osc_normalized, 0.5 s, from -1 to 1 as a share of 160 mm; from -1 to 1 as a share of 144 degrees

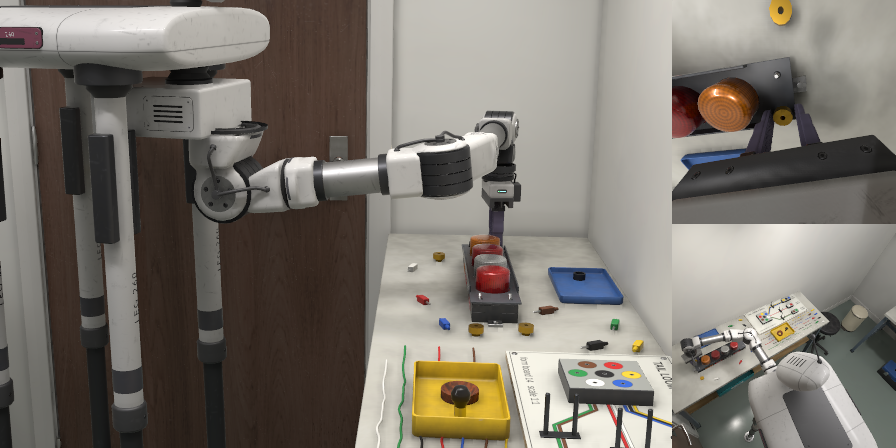R 631 413 915, 1 -1 -100, -31 95 -2, 30. Base. Camera 906 -1405 1389, -31 92 -24, 95 32 0

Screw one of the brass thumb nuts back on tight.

[-0.004, -0.001, -0.001, -0.001, 0.003, 0.256, 1.00, 0.000, 0.000, 0.000]
